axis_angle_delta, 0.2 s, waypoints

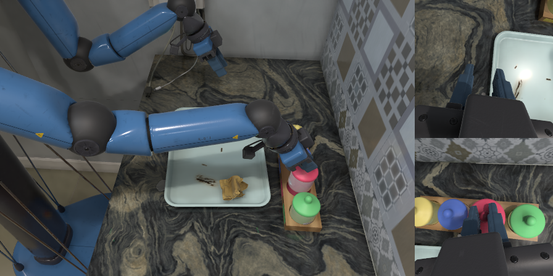R 789 -36 132, 60 16 -79, 25 -97 -1, 16. L 565 300 150, 50 0 -87, 0 -100 0, 32. Base. Camera 588 -517 752, -6 66 -75, 100 8 -1

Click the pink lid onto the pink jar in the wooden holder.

right position: 0.0 0.0 0.0; gripper: 0.0
left position: 0.0 0.0 0.0
base: 0.0 0.0 0.0
